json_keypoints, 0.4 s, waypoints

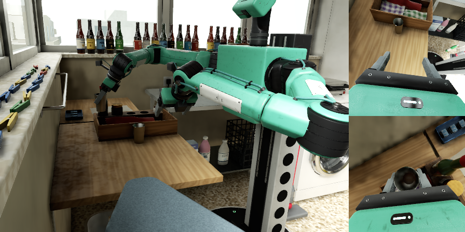R 662 -335 158, 52 -20 -83, -35 -94 0, 53. L 475 88 198, -4 -71 -71, -100 6 0, 89. Camera 827 925 450, -38 -88 -28, -92 39 3
{"right": {"points": [600.4, -311.7, 257.5, 675.4, -301.0, 157.5, 649.6, -369.7, 157.7]}, "left": {"points": [479.3, 172.6, 282.3, 420.1, 90.7, 197.6, 529.4, 84.7, 197.8]}}

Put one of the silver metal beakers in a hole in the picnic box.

{"right": {"points": [492.0, -319.1, 256.2, 566.0, -306.3, 156.3, 544.8, -372.7, 156.5]}, "left": {"points": [478.8, 172.5, 282.5, 419.8, 90.5, 197.7, 529.0, 84.5, 198.0]}}
